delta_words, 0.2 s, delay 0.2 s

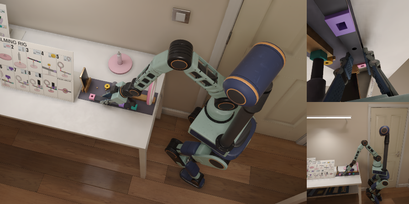R -223 1479 756, -63 76 16, -24 0 -97, 27. Base. Camera 1511, 2 89 45, 100 -2 0

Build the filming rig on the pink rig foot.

R up 14 close 13 B500500500
